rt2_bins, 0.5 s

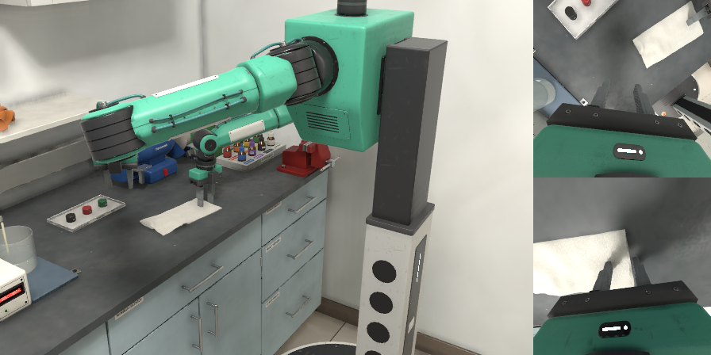R 558 -40 14, 1 6 -100, -12 -99 -6, 37. L 572 311 204, 22 -26 -94, -77 -64 0, 45. Base. Camera -521 1298 832, 49 -78 -39, -85 -53 1

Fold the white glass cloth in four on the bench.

0 129 133 128 135 127 128 204 128 128 128 128 128 128 151 128 128 128
